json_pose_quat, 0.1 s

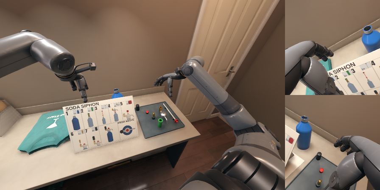R 511 -398 327, 1 32 -95, 100 -2 0, 96, tips 17 -23 117, 30 118 115, 6 121 116, -19 120 113. L 606 24 383, 0 0 -100, -100 0 0, 96, tips 17 13 122, 29 -106 123, 6 -107 125, -13 -40 67. Base. Head -29 35. Camera 128 -42 649, 72 -39 -58, -48 -88 0
{"right": {"position": [0.511, -0.398, 0.327], "rotation": [0.111, -0.706, -0.689, -0.117], "gripper": 0.096, "thumb": [0.017, -0.023, 0.117], "index": [0.030, 0.118, 0.115], "middle": [0.006, 0.121, 0.116], "ring": [-0.019, 0.120, 0.113]}, "left": {"position": [0.606, 0.024, 0.383], "rotation": [0.000, -0.707, 0.707, 0.000], "gripper": 0.096, "thumb": [0.017, 0.013, 0.122], "index": [0.029, -0.106, 0.123], "middle": [0.006, -0.107, 0.125], "ring": [-0.013, -0.040, 0.067]}, "base": [0.000, 0.000, 0.000], "head": [-0.499, 0.618]}

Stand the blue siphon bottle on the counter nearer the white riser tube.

{"right": {"position": [0.564, -0.376, 0.302], "rotation": [0.176, -0.696, -0.669, -0.194], "thumb": [0.017, -0.027, 0.115], "index": [0.031, 0.118, 0.117], "middle": [0.006, 0.119, 0.118], "ring": [-0.019, 0.119, 0.114]}}
